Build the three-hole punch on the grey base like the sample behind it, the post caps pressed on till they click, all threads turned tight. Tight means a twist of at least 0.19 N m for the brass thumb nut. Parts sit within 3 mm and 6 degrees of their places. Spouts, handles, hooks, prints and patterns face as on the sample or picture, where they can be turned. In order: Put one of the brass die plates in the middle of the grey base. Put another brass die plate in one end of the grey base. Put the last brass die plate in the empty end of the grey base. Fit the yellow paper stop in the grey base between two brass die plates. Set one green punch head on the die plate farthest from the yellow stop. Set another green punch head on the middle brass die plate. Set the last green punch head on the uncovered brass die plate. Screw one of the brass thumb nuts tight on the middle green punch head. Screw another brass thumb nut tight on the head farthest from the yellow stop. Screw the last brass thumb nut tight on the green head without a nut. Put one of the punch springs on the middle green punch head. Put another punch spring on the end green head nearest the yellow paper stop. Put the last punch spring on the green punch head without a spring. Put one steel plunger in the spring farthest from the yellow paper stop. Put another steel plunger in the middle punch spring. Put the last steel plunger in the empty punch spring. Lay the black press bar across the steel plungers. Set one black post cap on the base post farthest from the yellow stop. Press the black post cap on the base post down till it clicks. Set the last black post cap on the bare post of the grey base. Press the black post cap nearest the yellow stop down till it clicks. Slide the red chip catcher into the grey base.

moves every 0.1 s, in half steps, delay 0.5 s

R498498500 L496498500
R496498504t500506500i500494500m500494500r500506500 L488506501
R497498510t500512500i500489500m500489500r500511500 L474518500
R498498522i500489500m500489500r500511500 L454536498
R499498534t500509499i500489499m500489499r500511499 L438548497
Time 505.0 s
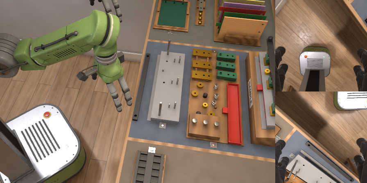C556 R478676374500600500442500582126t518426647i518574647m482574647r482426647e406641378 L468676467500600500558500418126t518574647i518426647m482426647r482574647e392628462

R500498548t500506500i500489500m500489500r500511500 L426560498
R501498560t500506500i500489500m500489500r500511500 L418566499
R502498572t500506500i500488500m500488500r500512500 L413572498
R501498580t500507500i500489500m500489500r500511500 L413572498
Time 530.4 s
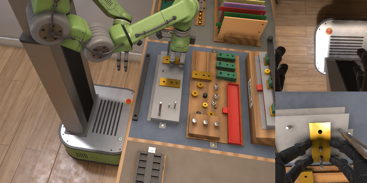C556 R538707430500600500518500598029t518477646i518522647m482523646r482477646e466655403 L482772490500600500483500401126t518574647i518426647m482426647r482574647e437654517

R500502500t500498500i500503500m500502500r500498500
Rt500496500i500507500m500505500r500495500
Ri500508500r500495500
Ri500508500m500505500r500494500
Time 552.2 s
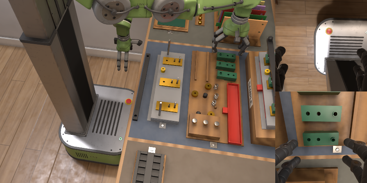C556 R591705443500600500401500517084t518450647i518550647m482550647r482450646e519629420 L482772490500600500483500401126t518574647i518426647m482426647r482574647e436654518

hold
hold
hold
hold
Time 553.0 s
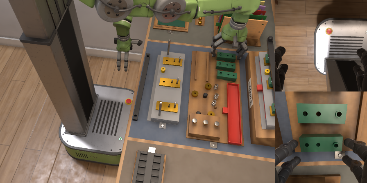C556 R591711443500600500401500517084t518450647i518550647m482550647r482450646e520629420 L482772490500600500483500401126t518574647i518426647m482426647r482574647e436654518

Rt500494500i500501500m500488500r500512500
Rt500503499i500490499m500491499r500509499
Rt500517497i500472494m500477494r500523494
Rt500531494i500456487m500465486r500535486
R498490498t500533492i500453483m500465484r500535484
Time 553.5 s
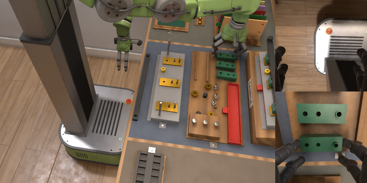C556 R591711443500600500401500517070t518457647i518543647m482538647r482463646e520629420 L482772490500600500483500401126t518574647i518426647m482426647r482574647e436654518

R496476498t500538490i500449481m500474487r500526487
R487464489m500486495r500514495
R469458473
R450458452m500486494r500514494
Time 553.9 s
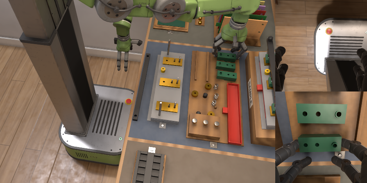C556 R591711443500600500401500517068t518457646i518540646m482516642r482485642e520629420 L482772490500600500483500401126t518574647i518426647m482426647r482574647e436654518

R432460438
R421466429m500485492r500515492
R417472425
R417476423
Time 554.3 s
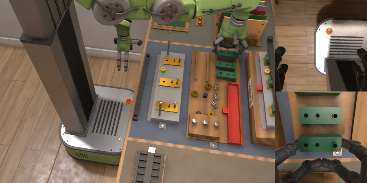C556 R589705441500600500401500517067t518457646i518540646m482506639r482495639e515632418 L482772490500600500483500401126t518574647i518426647m482426647r482574647e436654518

R417480423498500502500
R417484423
R417486423
R417486423
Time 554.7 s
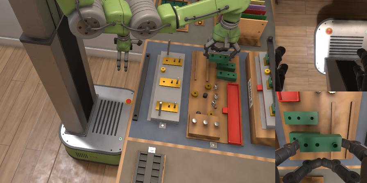C556 R574698427501600501401501517067t518457646i518540646m482506639r482495639e498639409 L482772490500600500483500401126t518574647i518426647m482426647r482574647e436654517

R417488421
R417492423
R417494423
R419496425
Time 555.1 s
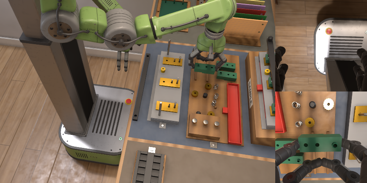C556 R557694411501600500401501517067t518457646i518540646m482506639r482495639e481642402 L482772490500600500483500401126t518574647i518426647m482426647r482574647e436654517

R423498428
R437502441e450504506
R454506458e466510507
R472510474
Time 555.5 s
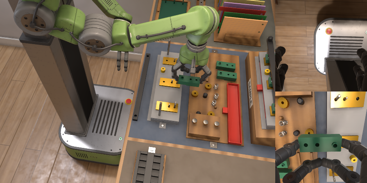C556 R541692395501600500401501517067t518457646i518540646m482506639r482495639e464642399 L482772490500600500483500401126t518574647i518426647m482426647r482574647e436654517

R489510489
R498508498
R500504500
hold
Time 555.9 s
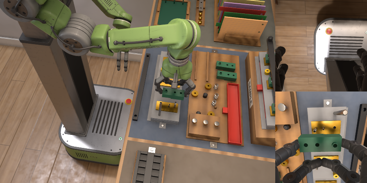C556 R528692383501600500401501517067t518457646i518540646m482506639r482495639e454643399 L482772490500600500483500401126t518574647i518426647m482426647r482574647e436654518

hold
R500500500
R500502500500498500500
R498504500
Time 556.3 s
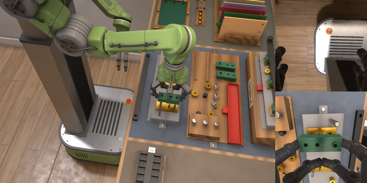C556 R526693381500600500401500517067t518457646i518540646m482506639r482495639e453643400 L482772490500600500483500401126t518574647i518426647m482426647r482574647e436654518

R498506500
R500510500
R500510500
R500510500
R500510500
R498510500
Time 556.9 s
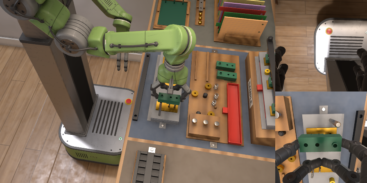C556 R526694381500600500401500516067t518457646i518540646m482506639r482495639e452644400 L482772490500600500483500401126t518574647i518426647m482426647r482574647e436654518

R498510500
R500510500
R500510500
R500510500
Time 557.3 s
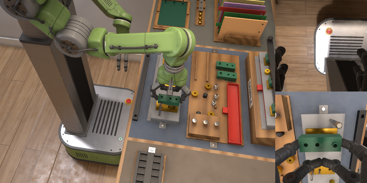C556 R526696381500600500401500516067t518457646i518540646m482506639r482495639e452645400 L482772490500600500483500401126t518574647i518426647m482426647r482574647e436654518

R500510500
R500510500
R500510500
R500510500
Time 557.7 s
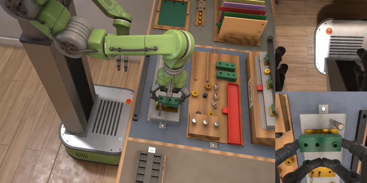C556 R526699381500600500401500516067t518457646i518540646m482506639r482495639e452646400 L482772490500600500483500401126t518574647i518426647m482426647r482574647e436654518

R498510500
R500508500
R500508500
R500508500
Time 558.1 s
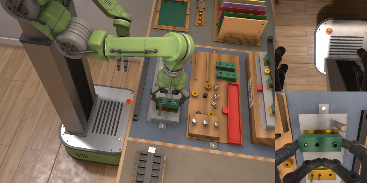C556 R526701381500600500401500516067t518457646i518540646m482506639r482495639e452647400 L482772490500600500483500401126t518574647i518426647m482426647r482574647e436654518

hold
hold
hold
hold
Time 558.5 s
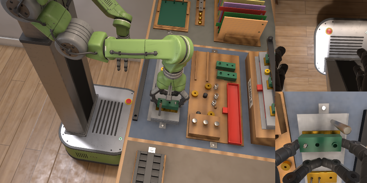C556 R526703381500600500401500516067t518457646i518540646m482506639r482495639e452647400 L482772490500600500483500401126t518574647i518426647m482426647r482574647e436654518

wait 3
R500502500t500520497i500472495m500492496r500508496
Rt500501500i500499500m500499500r500501500
Rt500499500i500501500m500501500r500499500
Rt500498500i500501500m500501500r500499500
Rt500498500i500501500m500502500r500498500
Rt500498500i500502500m500502500r500498500
Rt500492500i500508500m500516504r500483504
Rt500488500i500513500m500531506r500469506
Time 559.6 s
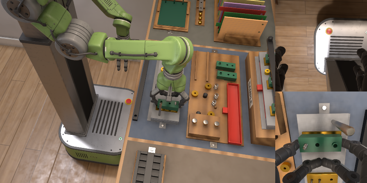C556 R526704381500600500401500516071t518456646i518542646m482507640r482494640e452648400 L482772490500600500483500401126t518574647i518426647m482426647r482574647e436654518

Rt500490500i500510500m500536506r500463506
Rt500496500i500504500m500528503r500471503
Rt500502500i500499500m500516500
Rt500504500i500496500r500492500
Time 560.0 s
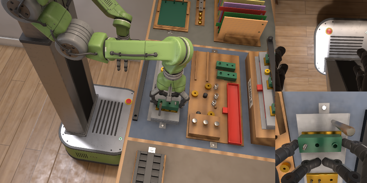C556 R526704381500600500401500516077t518452646i518545646m482511641r482490641e452648400 L482772490500600500483500401126t518574647i518426647m482426647r482574647e436654518

R500492500t500505500m500504500
R500480500t500505500
R506468505
R518464517
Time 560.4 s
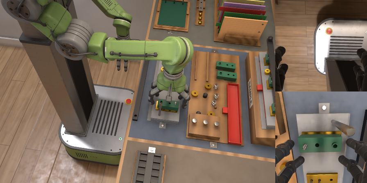C556 R526704381500600500401500516094t518444646i518554647m482546647r482454647e452648400 L482772490500600500483500401126t518574647i518426647m482426647r482574647e436654518

R539466531
R560474545
R573482556500502500500
R580490561
